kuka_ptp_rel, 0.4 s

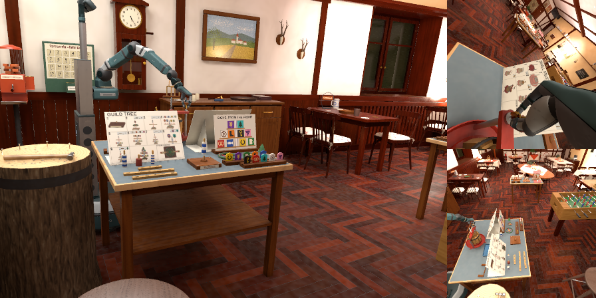R joints 52 49 76 18 -16, 504 -552 1027, -11 -13 -99, 78 -63 0, 4, tips 16 33 124, 16 60 126, 7 44 67. Torso joints 724. Base. Camera -415 -2667 1311, 49 84 -25, 87 -49 5

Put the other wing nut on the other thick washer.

PTP_REL {A1 -0.29, A2 -0.02, A3 0.34, A4 -0.32, A5 0.22}
GRIP(0.0)
